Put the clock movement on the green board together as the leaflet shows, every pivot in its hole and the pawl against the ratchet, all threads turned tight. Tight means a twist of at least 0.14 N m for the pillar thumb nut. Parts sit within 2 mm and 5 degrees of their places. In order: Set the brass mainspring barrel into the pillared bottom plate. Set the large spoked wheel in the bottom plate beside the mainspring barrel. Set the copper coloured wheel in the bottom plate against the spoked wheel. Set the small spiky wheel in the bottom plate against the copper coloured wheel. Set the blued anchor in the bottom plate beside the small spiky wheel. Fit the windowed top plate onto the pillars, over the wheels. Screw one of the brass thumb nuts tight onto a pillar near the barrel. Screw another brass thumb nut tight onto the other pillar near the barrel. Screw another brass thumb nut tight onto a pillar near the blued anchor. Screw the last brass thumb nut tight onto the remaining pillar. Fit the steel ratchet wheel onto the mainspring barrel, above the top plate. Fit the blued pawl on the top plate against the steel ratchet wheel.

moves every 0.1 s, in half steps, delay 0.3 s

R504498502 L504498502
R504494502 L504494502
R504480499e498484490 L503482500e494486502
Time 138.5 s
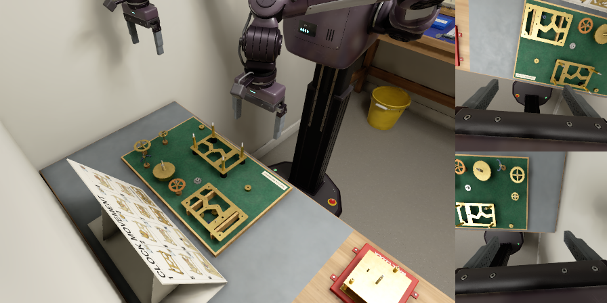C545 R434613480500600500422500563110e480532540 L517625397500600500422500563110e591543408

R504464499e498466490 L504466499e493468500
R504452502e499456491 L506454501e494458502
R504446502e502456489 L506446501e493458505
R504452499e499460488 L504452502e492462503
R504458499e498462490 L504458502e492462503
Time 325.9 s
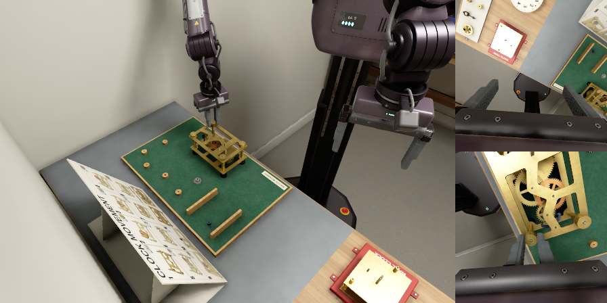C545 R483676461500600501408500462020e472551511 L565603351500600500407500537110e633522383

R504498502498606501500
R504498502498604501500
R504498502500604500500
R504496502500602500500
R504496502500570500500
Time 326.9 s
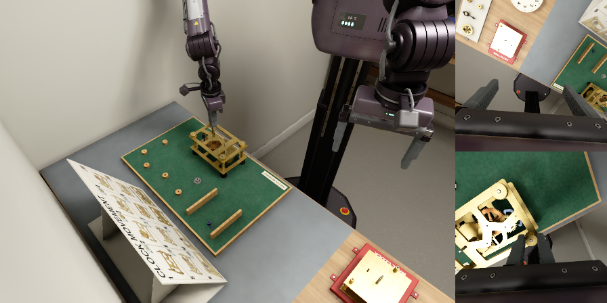C545 R483676461500600501468499595020e472553512 L565603351500600500407500537110e633522384

hold
hold
R503496500498500501510
R503496500498500501506
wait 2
R502496503
hold
R502498503500482500500
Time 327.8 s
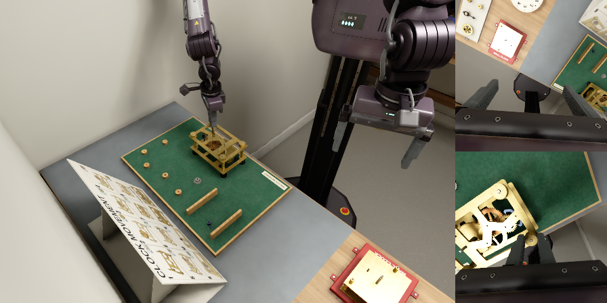C545 R483676461499600500468500595021e472553512 L565603351500600500407500537110e633522384

R502498503502440499500
R503498500502408499500
R503500500500398500500
R502500503500394500500
R501498502500394500500
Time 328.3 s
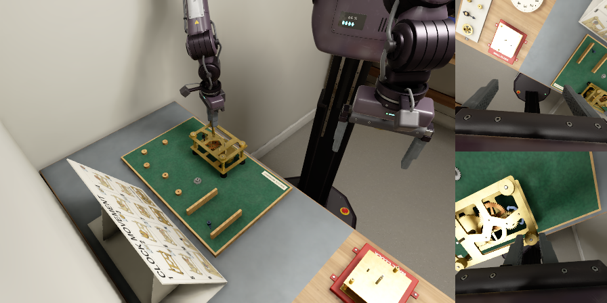C545 R483675461500600500448500586026e472552512 L565603351500600500407500537110e633522384

R503496500500394500500
R504498502501394502500
R503498500500396500500
R501498502500396500500
R502498503500394500500
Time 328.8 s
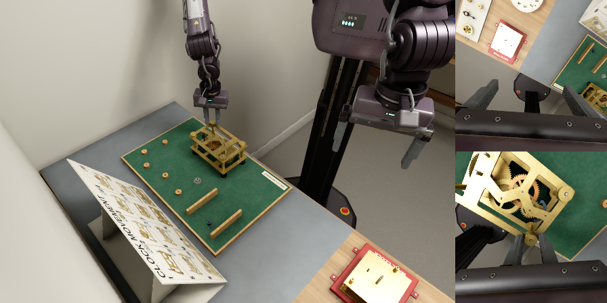C545 R483675461500600500400500502026e472551511 L565603351500600500407500537110e633522384

R504498502500394500500
R503498500500394500500
R503498500500394500500
R501498502500396500500
R502498503500396500500
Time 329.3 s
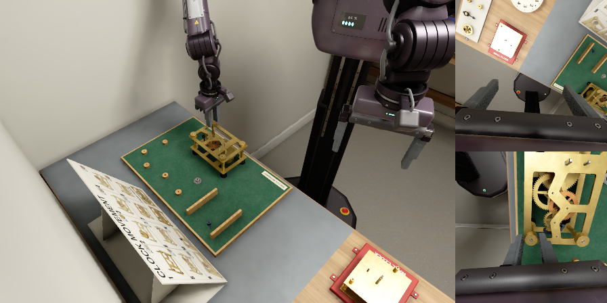C545 R483675461500600500445500416026e472551511 L565603351500600500407500537110e633522384

R504498502500394500500
R503498500500394500500
R503498500500394500500
R502498503500394500500
R501498502498394501500e498494487
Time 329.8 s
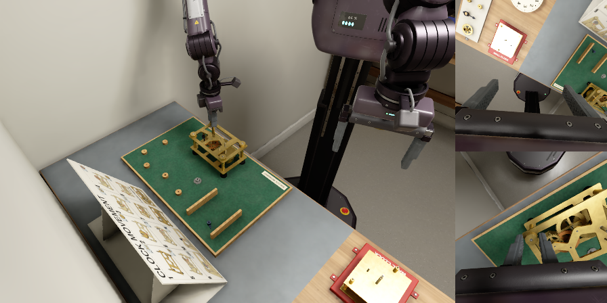C545 R484675461500600501542500409026e471550509 L565603351500600500407500537110e633522384

R501498502500396500500
R503498500500396500500
R503498500500394500500
R504498502500394500500
R502498503500396500500
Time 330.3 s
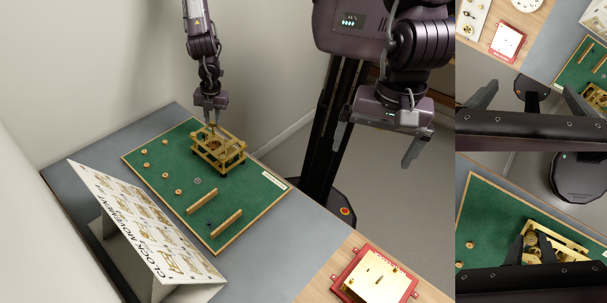C545 R483675461500600500599500488026e471548507 L565603351500600500407500537110e633522383

R502498503500396500500
R503498500500394500500
R503498500500410500500
R501498502500452500500
hold
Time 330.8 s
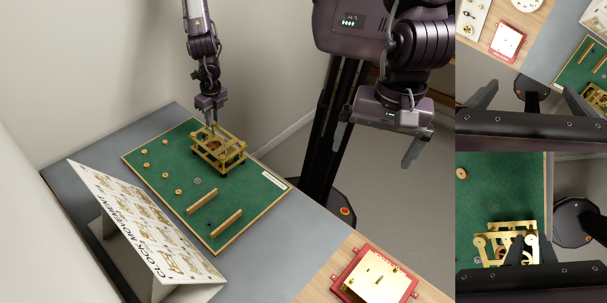C545 R483675461500600500563500578026e471546505 L565603351500600500407500537110e633522383

hold
hold
R504498502
R504500502
R504500502
hold
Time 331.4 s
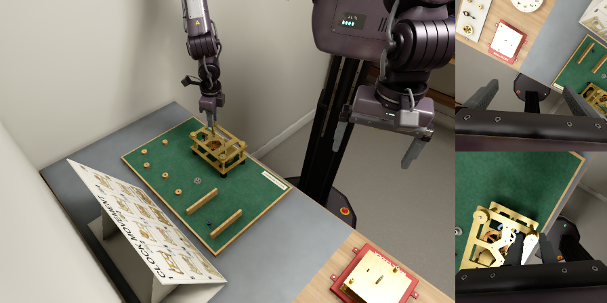C545 R483675461500600500526500597026e471545503 L565603351500600500407500537110e633522383

hold
R504498502500500500474
hold
hold
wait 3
R502498503501516502500
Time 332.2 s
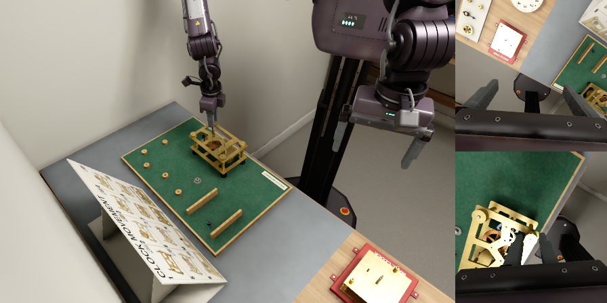C545 R484675461500600500526500597026e471545504 L565603351500600500407500537110e633522383

R502498503500558500500
R502498503498592501500
R502498503498604501500
R502498503500606500500
R502498503500606500500
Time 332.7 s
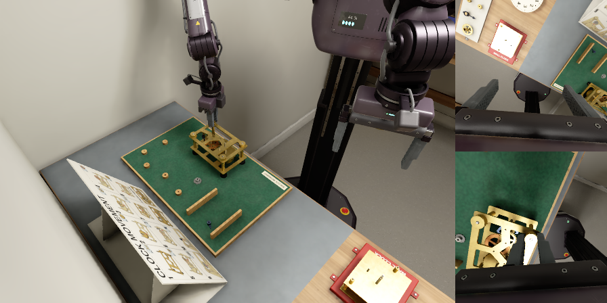C545 R484675461500600500545500590020e471546504 L565603351500600500407500537110e633522383

R502498503500606500500
R503498505500606500500
R503498505500606500500
R503498505500604500500
R505498504500604500500
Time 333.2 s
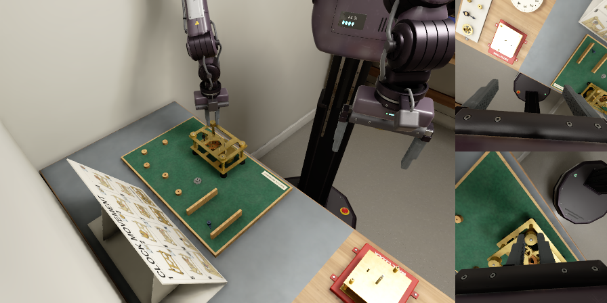C545 R483675460500600500598500520020e471548507 L565603351500600500407500537110e633522383

R505498504500606500500
R505498504500606500500
R505498504500606500500
R505498504500606500500
R507498503500606500500
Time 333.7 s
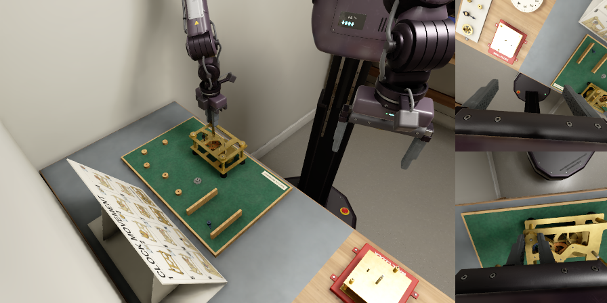C545 R483675461500600500561500420020e471549509 L565603351500600500407500537110e633522383

R507498503500604500500
R507498503500604500500
R506498501497606500500
R506498501497606500500
R506498501500606500500
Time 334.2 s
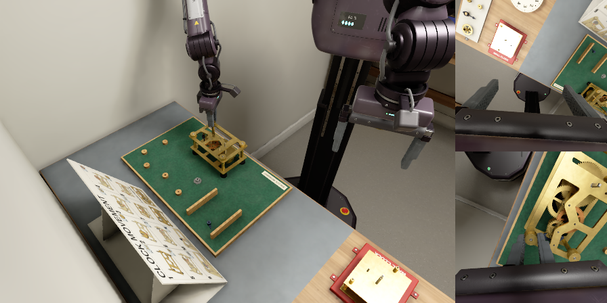C545 R483676461499600501464500407020e472551510 L565603351500600500407500537110e633522383

R506498501500606500500
R506498501498604501500
R504498499498604501500
R503498500497606500500
R503498500497606500500
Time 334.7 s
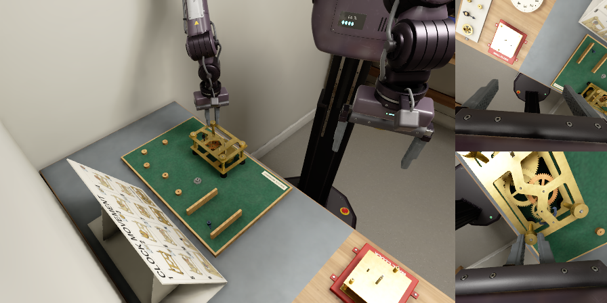C545 R483676461500600501402500482020e472552511 L565603351500600500407500537110e633522383

R503496500500606500500
R503496500500606500500
R503496500498588501500
R501496502498546501500
R501496502500514500500
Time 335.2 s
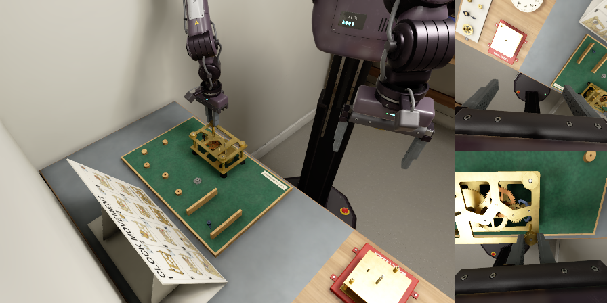C545 R484676461500600500432499574020e472552512 L565603351500600500407500537110e633522383

hold
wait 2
R501496502500500500510
R501496502500500500506
hold
hold
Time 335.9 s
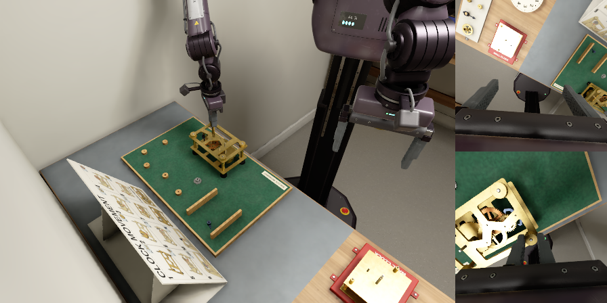C545 R484676461500600500468500595020e472553512 L565603351500600500407500537110e633522383

hold
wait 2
R504492502
R504484502498496501500
R503484500500462500500
R504492502500420500500
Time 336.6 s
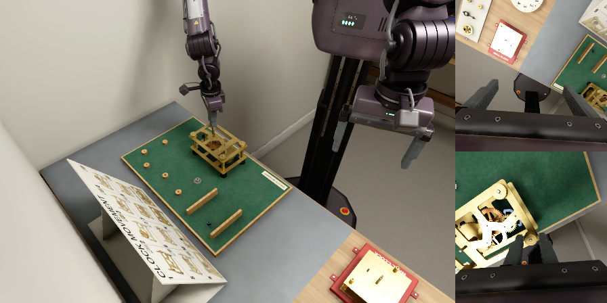C545 R483675461500600500468500595026e472552512 L565603351500600500407500537110e633522383

R504498502500400500500
R501500502501396502500
R501500502501394502500
R503498500500394500500
R504498502500394500500
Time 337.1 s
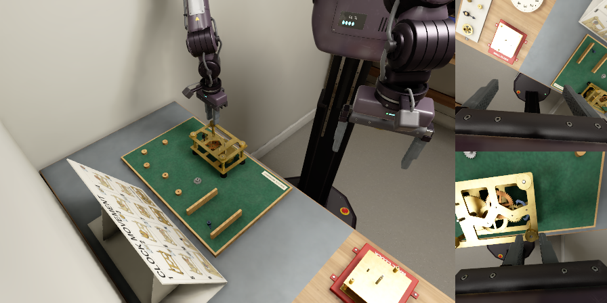C545 R484673461500600500426500567026e472549512 L565603351500600500407500537110e633522383

R504498502500394500500
R503498500500394500500
R501498502501394502500
R501498502501394502500
R502498503500394500500
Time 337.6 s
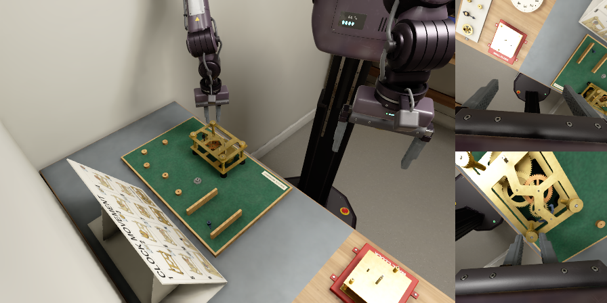C545 R484673461500600500404500472026e472549511 L565603351500600500407500537110e633522383

R502498503500394500500
R503498500500394500500
R503498500501394502500e497498492
R503498500501398502500
R504498502500432500500
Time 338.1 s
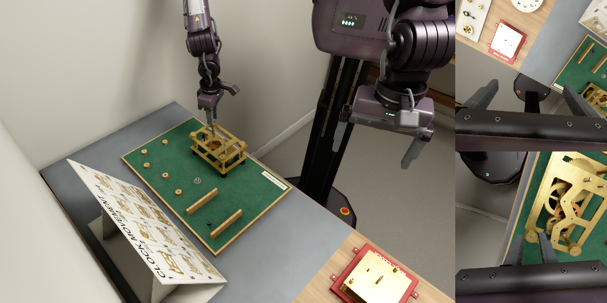C545 R483673461500600500474500403026e472547510 L565603351500600500407500537110e633522383

R501498502500474500500
R502498503
hold
R504498502500500500485
hold
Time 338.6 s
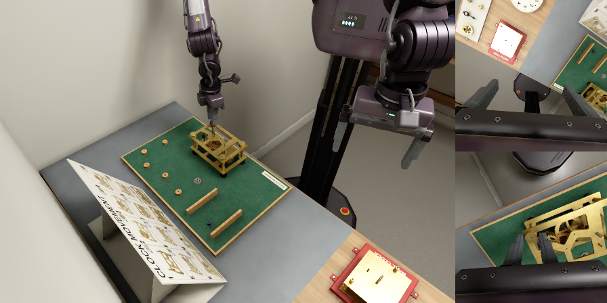C545 R484673461500600500544500410026e472546508 L565603351500600500407500537110e633522383

hold
R501498502
hold
R501502502
R502508503
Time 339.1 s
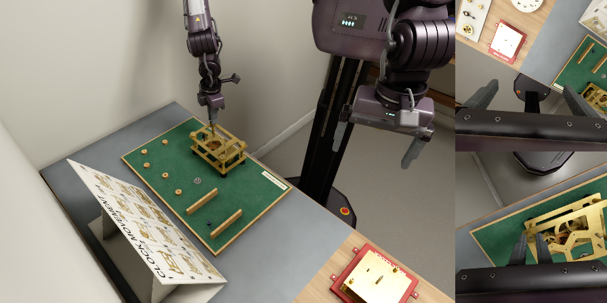C545 R484673461500600500544500410015e472546508 L565603351500600500407500537110e633522383

R504512502
R503512500
R503516500
R501516502500502500500
R502516503500528500500
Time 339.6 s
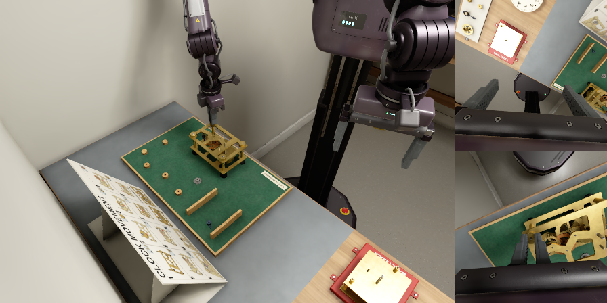C545 R484674461499600500544501410011e472548508 L566603351500600500407500537110e633522383

R502518503500560500500
R502518503499574498500
R502516503499578498500
R502516503500580500500
R502516503500580500500
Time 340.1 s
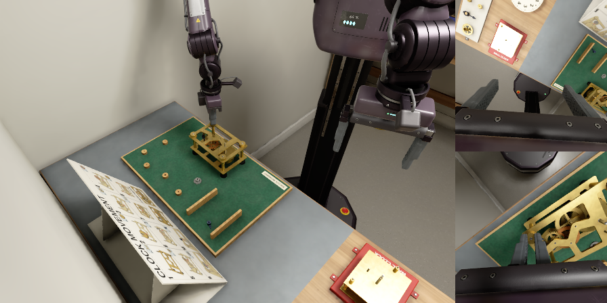C545 R484674461499600500516500401011e472548509 L566603351500600500407500537110e632522383

R502518503499580498500
R502518503499580498500
R502518503500578500500
R502516503500578500500
R502516503500580500500
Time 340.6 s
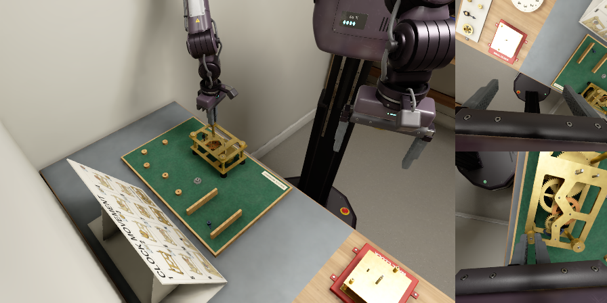C545 R484674461500600500444500417011e472549510 L566603351500600500407500537110e633522383

R502518503498580501500
R502518503498580501500
R503518505500578500500
R503516505499578498500
R503518505500580500500
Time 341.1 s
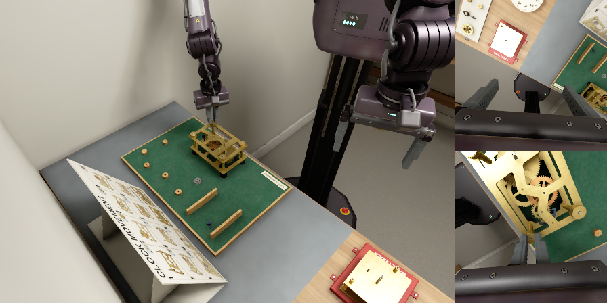C545 R483674461499600500403499477011e472550511 L566603351500600500407500537110e633522383

R504518502500580500500
R503518500498580501500
R500516500498580501500
R500516500500578500500
R499518498500554500500
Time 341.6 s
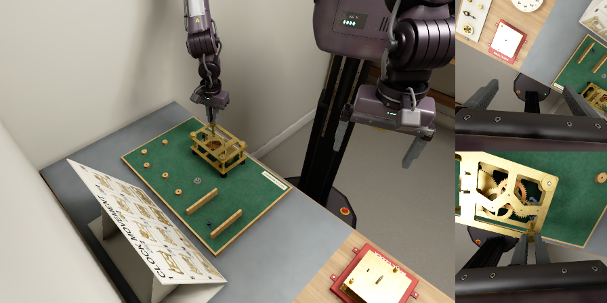C545 R484674461500600500409500542011e472550511 L566603351500600500407500537110e632522383

hold
R497518500501506502500
hold
hold
hold
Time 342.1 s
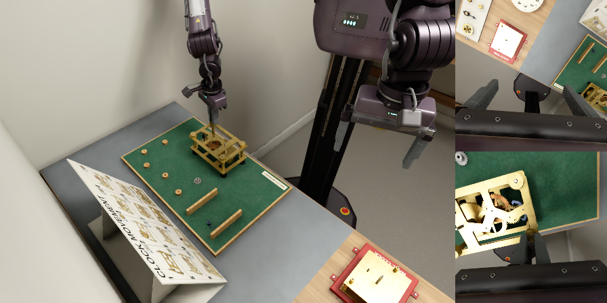C545 R484674461500600500443500582011e472551512 L566603351500600500407500537110e632522383

R497518500500516500500
R497516500500532500500
R496518501500540500500
R494518499501540502500
R496518501501528502500
hold
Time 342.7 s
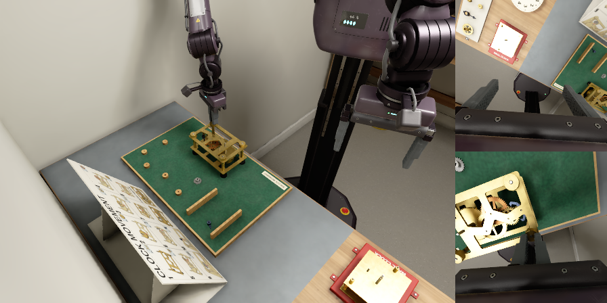C545 R485674461500600500453500588011e472551512 L566603351500600500407500537110e632522383

hold
R499478496498496501508
R499460484498490501500
R492468454500488500500
R483484424500488500500
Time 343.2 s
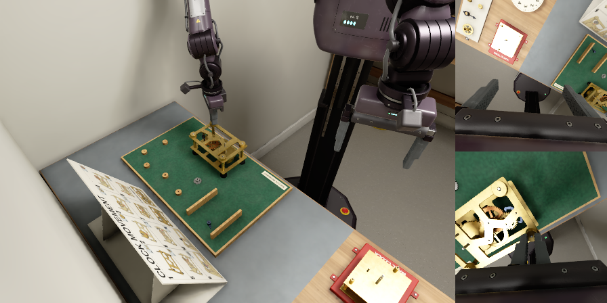C545 R485674461500600501470499596011e472552512 L566603351500600500407500537110e632522383

R480492404500488500500
R475498398498490501500
R474504399500490500500
R476512402501488502500e504606419
R481528406501486502500e504566407
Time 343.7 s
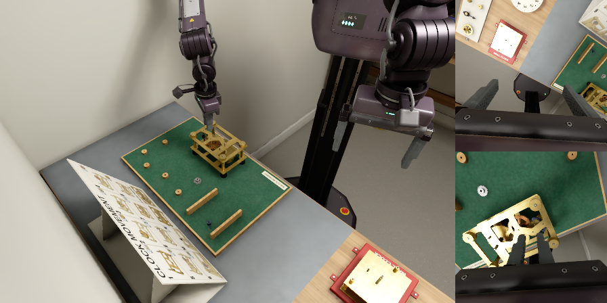C545 R480668445500600500460500592019e470564510 L565603351500600500407500537110e633522384

R481544413498488501500e505540409
R487562439498488501500e506524428
R492570464500488503500e509524450
R495562486498488501500
R499546498498488501500
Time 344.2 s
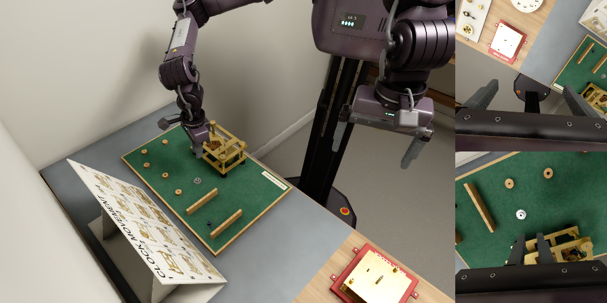C545 R473674418501600500450500587019e471589489 L565603351500600500407500537110e633522384

R502524503
R504506502
hold
hold
R503504500
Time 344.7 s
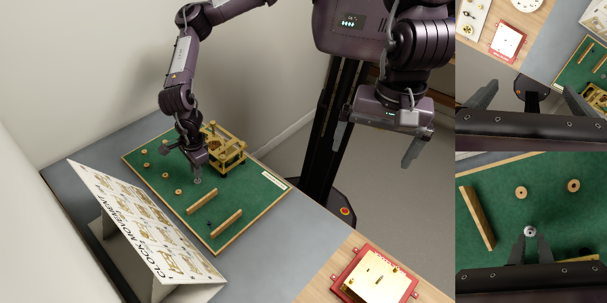C545 R472689412500600500441500581019e473593482 L565603351500600500407500537110e633522384

R506512501500498500500
R506524501
R504530502
R504526502
R503516500
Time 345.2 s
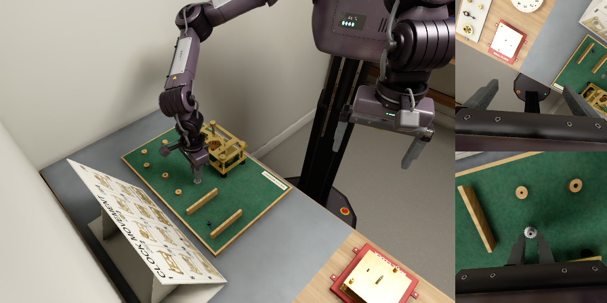C545 R472690412500600500441500581019e473594482 L565603351500600500407500537110e633522384

R503506500
hold
hold
R501498502
hold
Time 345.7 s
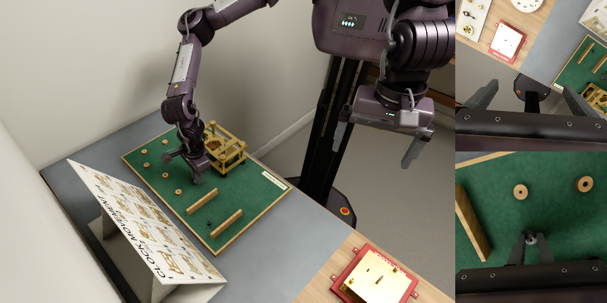C545 R472696412500600500441500581019e475597481 L565603351500600500407500537110e633522384

hold
hold
hold
hold
R503498500
hold
hold
R501498502500500500481
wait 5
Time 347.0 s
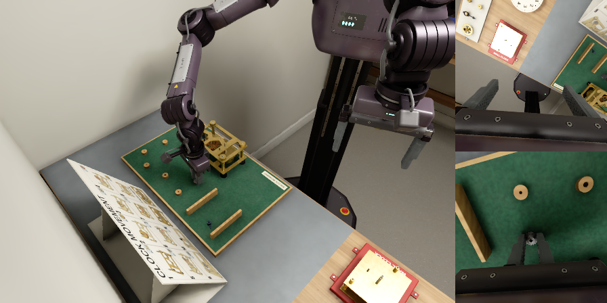C545 R472697412500600500441500581019e475597480 L565603351500600500407500537110e633522384

R503494500500498500500
R504480502500486500500
R504462502500472500500
R506444505500468500500
R512434511500466500500
R520430518500466500500
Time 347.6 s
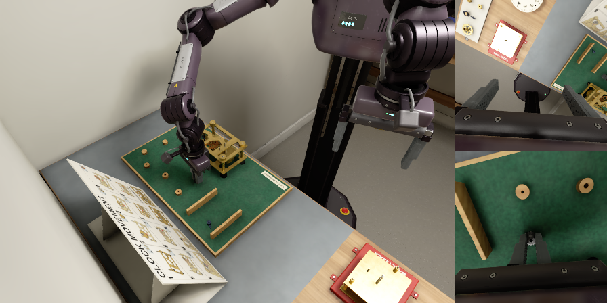C545 R472695412500600500437500578013e474596481 L565603351500600500407500537110e633522384

R530432525500466500500
R541444535503466500500
R549454542503466500500e490466524
R553468548500466500500e491462526
R556478549500468500500e493470529
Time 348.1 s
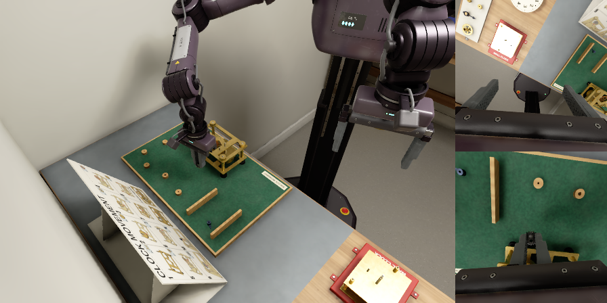C545 R475680415500600499417500556013e471588487 L565603351500600500407500537110e633522384

R554488546500468500500
R545494540502466499500
R534498532502466499500
R524498520500470500500
R514498510500482500500
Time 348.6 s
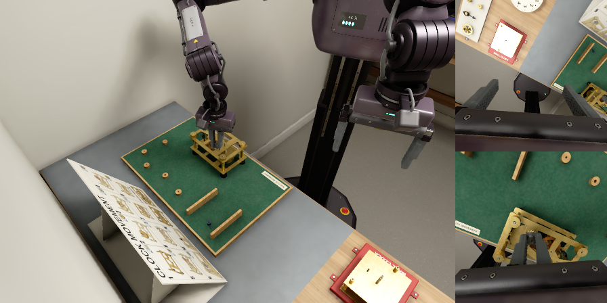C545 R490670428499600500403499523013e469579495 L565603351500600500407500537110e633522383

R505498504500494500500
hold
hold
hold
R503500500
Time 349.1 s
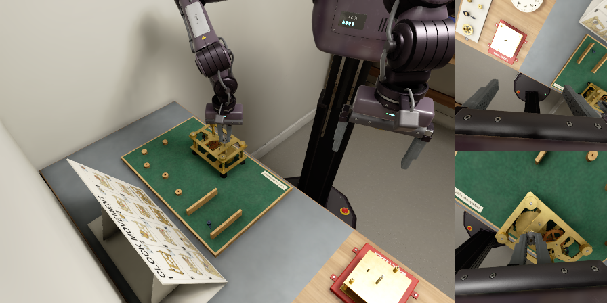C545 R495670433500600500400500502013e469578497 L565603351500600500407500537110e633522383

R503506500
R504510502
R504510502
R503508500
R503508500
R503510500
R503510500
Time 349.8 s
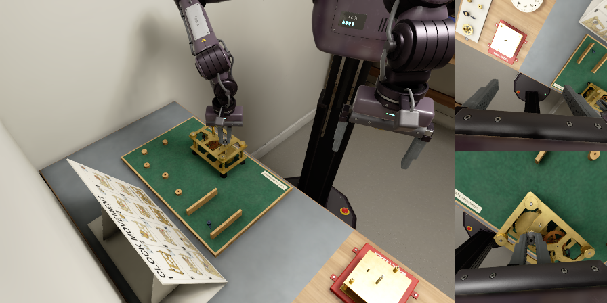C545 R495672433500600500400500502013e469578497 L565603351500600500407500537110e633522383

R504510502
R504510502
R501508502
R501506502
R503498500
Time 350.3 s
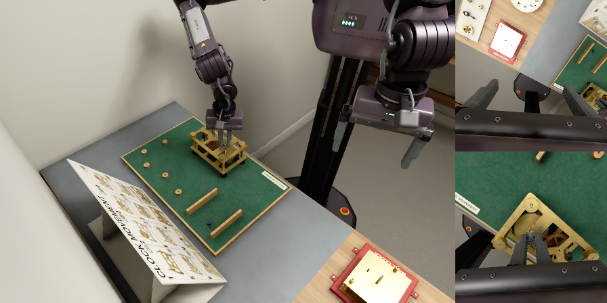C545 R495675433500600500400500502013e469580496 L565603351500600500407500537110e633522383

hold
hold
hold
hold
hold
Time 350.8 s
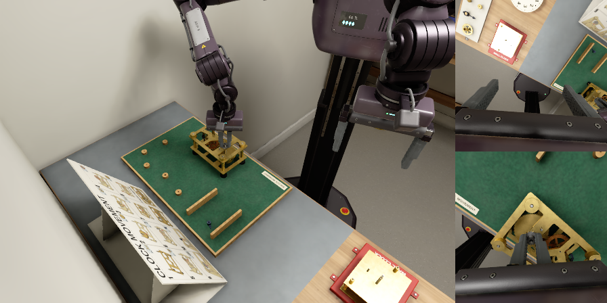C545 R495676432500600500400500502013e469580496 L565603351500600500407500537110e633522383

R503498500500500500510
R503498500500500500505
hold
hold
hold
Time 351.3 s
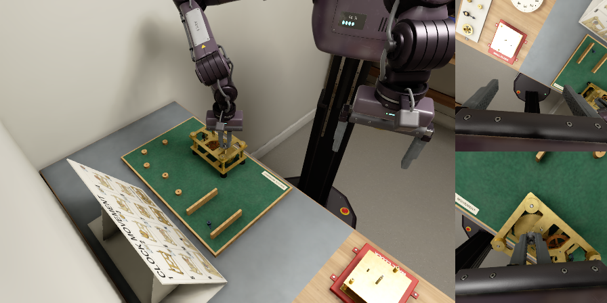C545 R495676432500600500400500502013e469580496 L565603351500600500407500537110e633522383

hold
R501492502500498500500
R501470502500492500500
R499454488500488500500
R494464453500488500500
R490480419500488500500e499520428
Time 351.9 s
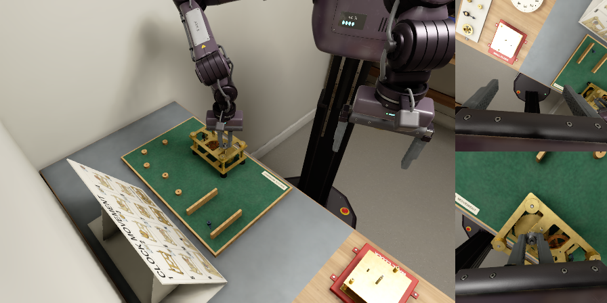C545 R495675432500600500400500501018e469580496 L565603351500600500407500537110e633522383

R485490401500488500500e501510407
R482496393500488500500e505500399
R483498395500488500500e511490397
R484500397498488501500e517480398
R485504398498488501500e526480397
